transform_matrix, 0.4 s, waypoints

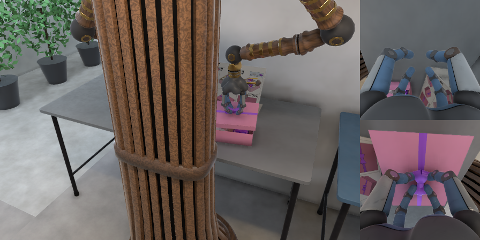R 392 -118 149, 5 -5 -100, -83 56 -7, 35, tips 0 -28 179, 31 5 180, 3 26 179, -25 -1 178. L 502 344 189, 0 0 -100, 57 82 0, 52, tips 0 36 179, 36 0 179, 0 -36 179, -36 0 179. Base. Camera -864 -437 858, 77 38 -52, 43 -90 -3
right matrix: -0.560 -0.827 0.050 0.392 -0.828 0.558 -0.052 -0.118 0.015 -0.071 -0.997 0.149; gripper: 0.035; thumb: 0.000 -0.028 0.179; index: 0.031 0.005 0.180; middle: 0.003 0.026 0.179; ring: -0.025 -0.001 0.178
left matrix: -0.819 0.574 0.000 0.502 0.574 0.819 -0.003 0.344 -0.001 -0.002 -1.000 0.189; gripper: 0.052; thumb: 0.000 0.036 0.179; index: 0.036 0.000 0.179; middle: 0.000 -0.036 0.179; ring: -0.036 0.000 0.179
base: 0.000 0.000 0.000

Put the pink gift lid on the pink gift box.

right matrix: -0.539 -0.841 0.055 0.392 -0.842 0.537 -0.046 -0.108 0.009 -0.071 -0.997 0.141; gripper: 0.020; thumb: 0.002 -0.015 0.173; index: 0.011 -0.007 0.171; middle: -0.003 0.014 0.173; ring: -0.016 0.007 0.173
left matrix: -0.819 0.574 0.000 0.502 0.574 0.819 -0.003 0.344 -0.002 -0.002 -1.000 0.189; gripper: 0.053; ring: -0.037 0.000 0.179
